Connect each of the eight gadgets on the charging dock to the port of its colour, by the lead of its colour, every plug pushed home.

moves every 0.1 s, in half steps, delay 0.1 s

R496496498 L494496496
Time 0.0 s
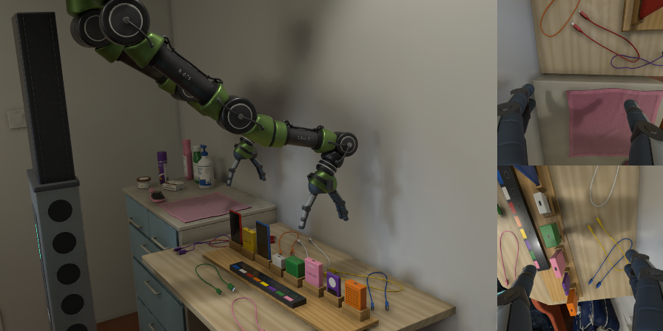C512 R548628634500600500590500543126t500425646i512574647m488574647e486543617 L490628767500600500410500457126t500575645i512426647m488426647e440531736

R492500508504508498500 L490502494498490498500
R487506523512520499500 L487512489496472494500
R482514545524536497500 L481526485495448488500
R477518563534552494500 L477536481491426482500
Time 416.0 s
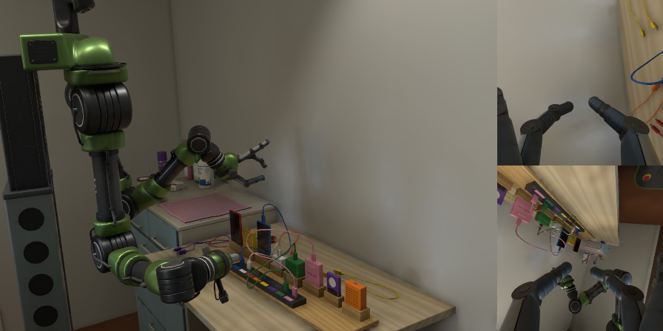C512 R472631558510539592407537495066t500479646i512603628m488521646e403623578 L508598667595526518472596510065t500521645i512396628m488483646e394621674

B505496467
B503498482
hold
hold
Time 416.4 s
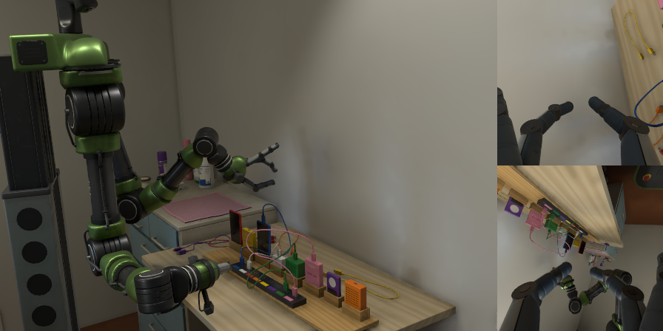C512 R469630551516539591407537501066t500479646i512603628m488521646e402623575 L512598657596525511473596512065t500521645i512396628m488483646e399621671

hold
hold
hold
hold
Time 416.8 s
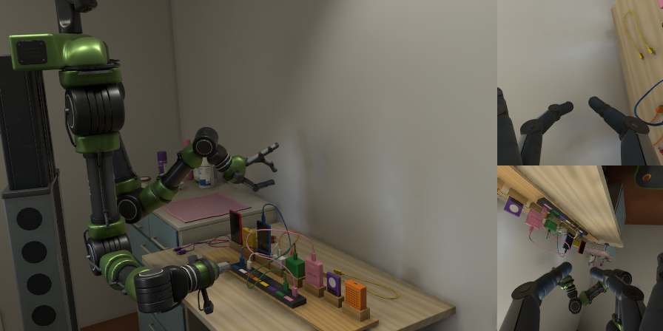C512 R469630551516539591407537501066t500479646i512603628m488521646e402623575 L512598658596525511473596512065t500521645i512396628m488483646e399621671

hold
hold
L516500524492490503500
L537500549485480507500
L559502583476468512500
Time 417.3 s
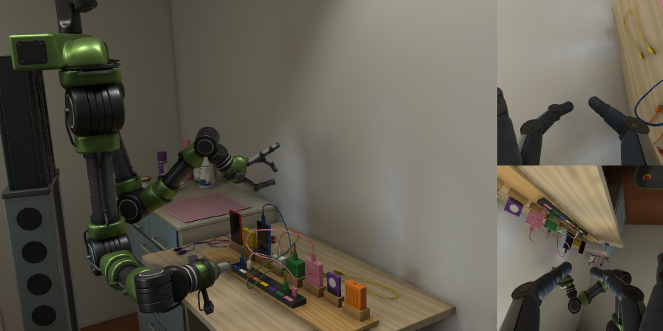C512 R469630551516539591407537501066t500479646i512603628m488521646e402623575 L514598661595527515471595507065t500521645i512396628m488483646e402620671

L571502610466460516500
L570506630461456519500
L564512639457456519500
L550522644455458520500
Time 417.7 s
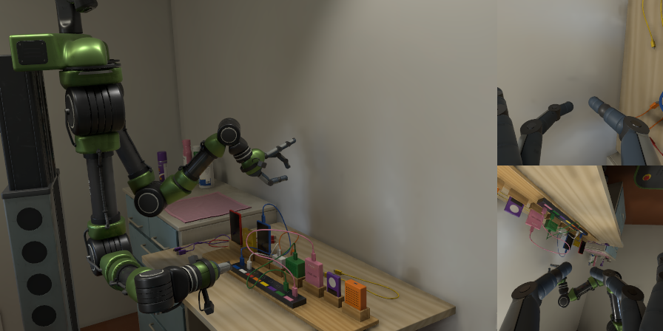C512 R470631551516539591407537501066t500479646i512603628m488521646e402623575 L527600681586542530463591479065t500521645i512396628m488483646e418615675

L538534644453462520500
L523554640451468522500
L512576630449472523500
L498600612449478523500
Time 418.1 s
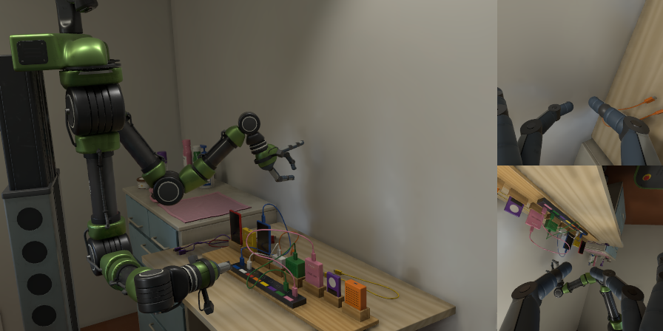C512 R469630551516539591407537501066t500479646i512603628m488521646e402623575 L532609705572561532460575447065t500521645i512396628m488483646e427610686

L487618593453484522500
L476632575457488523500
L469638560462492525500
L462640551466494528500
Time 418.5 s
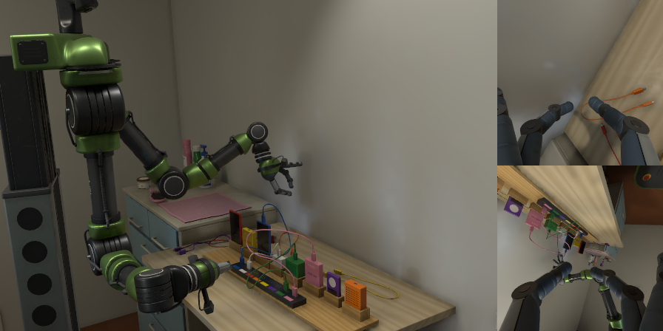C512 R469630551516539591407537501066t500479646i512603628m488521646e402623575 L530629718562576521457554428065t500521645i512396628m488483646e427609693

L457638548471496531500
L450628551474496537500
L446614556476498540500
L447584560481498542500
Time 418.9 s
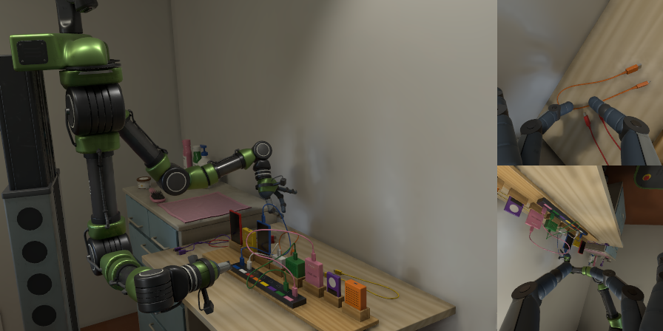C512 R469630551516539591407537501066t500479646i512603628m488521646e402623575 L521655728542590506450529418065t500521645i512396628m488483646e428606702

L453558557484500539500
L465536544491500530500
L476524528493500519500
L488512514498500511500
